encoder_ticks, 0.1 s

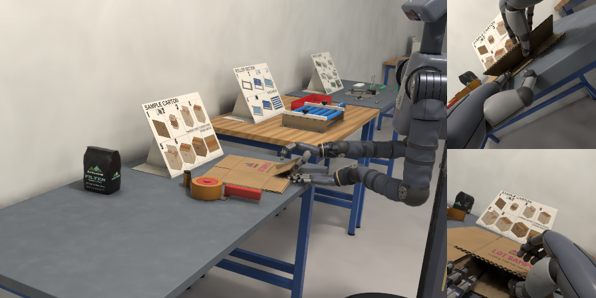R joints -16 17 -15 109 -29 -13 59, 500 -161 825, 64 29 -71, 76 -10 64, 40, tips 15 19 124, 21 74 125, 4 74 125, -12 75 122, -27 77 109. L joints -2 4 -58 91 -59 -54 74, 404 -70 726, 43 -6 -90, -89 12 -44, 56, tips 70 -79 65, 27 -145 95, 4 -155 100, -18 -149 92, -38 -123 85. Torso joints 725. Base. Camera 372 1938 1446, 18 -95 -27, -98 -20 7
1871,2242,1883,3292,1719,1896,2715,40,15,19,124,21,74,125,4,74,125,-12,75,122,-27,77,109,2022,2094,1382,3084,1381,1434,2885,56,70,-79,65,27,-145,95,4,-155,100,-18,-149,92,-38,-123,85,725,0,0,2048

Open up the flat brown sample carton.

1870,2243,1884,3292,1720,1896,2715,40,15,19,125,21,74,125,4,74,125,-12,75,122,-27,77,109,2023,2094,1383,3083,1383,1434,2883,56,70,-79,65,27,-144,96,4,-156,99,-19,-147,95,-38,-123,85,725,0,0,2048
